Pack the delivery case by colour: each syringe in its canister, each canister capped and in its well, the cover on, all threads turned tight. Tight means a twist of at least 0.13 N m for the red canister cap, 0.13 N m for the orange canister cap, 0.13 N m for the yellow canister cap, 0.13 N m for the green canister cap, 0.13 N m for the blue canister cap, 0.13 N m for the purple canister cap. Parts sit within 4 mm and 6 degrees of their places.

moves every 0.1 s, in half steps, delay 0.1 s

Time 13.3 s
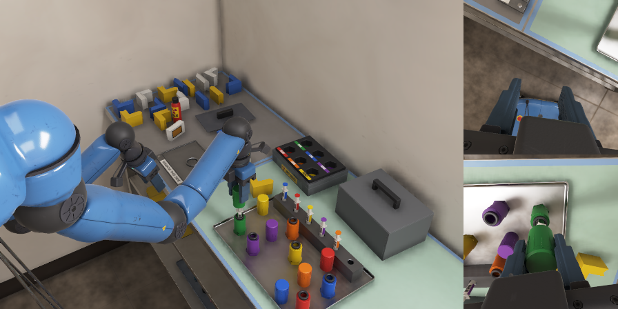C538 R499738503500600500434500576035e457692436 L437732513523594525573500432050e360713466

R498542500
R500532500
R500524500
R498520500500502500500
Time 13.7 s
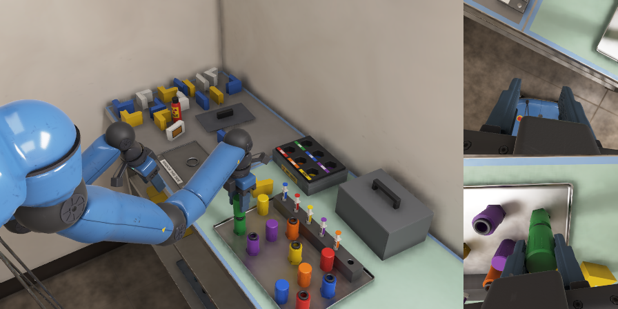C538 R499748503500600500434500576035e456693435 L437732513523594525573500432050e360713466

R498510500500514500500
R498502500500532500500
R498502500500558500500
R500502500500582500500
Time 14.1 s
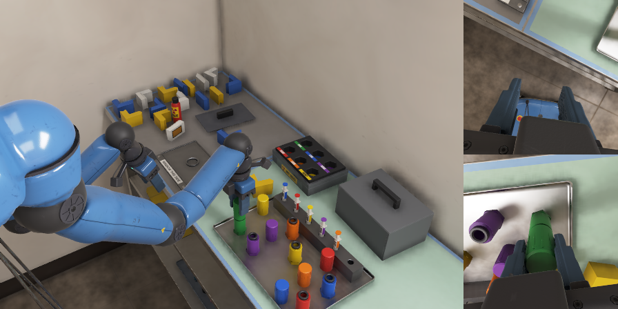C538 R499750503500600500444500583035e456693435 L437732513523594525573500432050e360713466

R500502500498598500500
R500502500498606500500
R500502500500606500500
R500502500500606500500
